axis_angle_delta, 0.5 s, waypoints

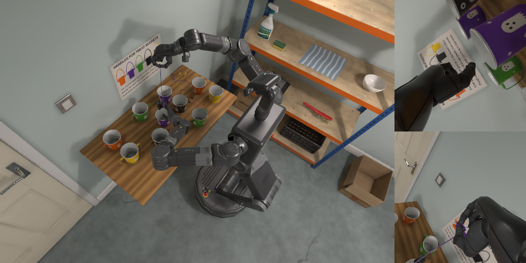R 533 139 1361, 25 18 -95, 78 55 31, 0, tips 18 36 106, 19 54 108, 6 45 62, -10 43 56, -22 42 51. L 565 173 993, 86 50 -12, -50 87 0, 0, tips 75 -73 86, 23 -80 105, 5 -84 111, -12 -100 121, -30 -83 108. Base. Camera -79 730 2143, 26 -45 -85, -80 -60 7

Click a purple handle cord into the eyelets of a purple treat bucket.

right position: 0.0 0.0 0.0; gripper: 0.0; thumb: 0.0 1.3 -0.8; index: 0.3 -1.5 -1.1; middle: 0.0 0.0 0.0; ring: 0.0 0.0 0.0; little: 0.0 0.0 0.0
left position: 0.0 0.0 0.0; gripper: 0.0; thumb: 0.0 0.0 0.0; index: 0.0 0.0 0.0; middle: 0.0 0.0 0.0; ring: 0.0 0.0 0.0; little: 0.0 0.0 0.0
base: 0.0 0.0 0.0
